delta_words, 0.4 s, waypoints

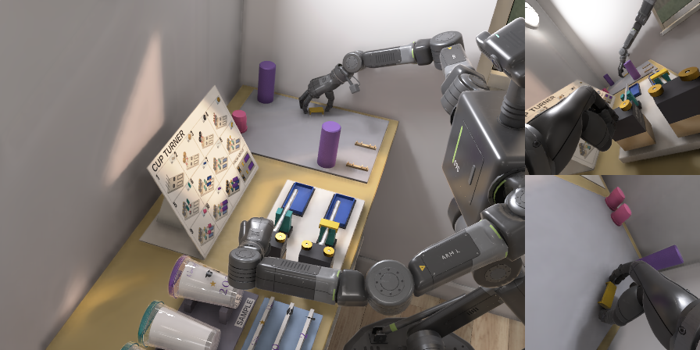R 254 1204 1853, -2 98 19, -99 0 -13, 63, tips 15 8 124, 24 86 126, 6 86 126, -10 40 66, -21 39 60. L 70 1112 1106, 13 84 53, -13 54 -83, 0, tips 21 -44 80, 17 -51 125, 6 -43 75, -10 -40 67, -22 -39 60. Base. Camera 2029, 3 63 77, 100 -6 0

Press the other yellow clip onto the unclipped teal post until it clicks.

R away 1 cw 1 close 32t500514500i500487500m500485500r500500500l500500500 L right 2 down 14 tipnear 1t500500500i499499500m500500501r500500501l500500501 B500500500
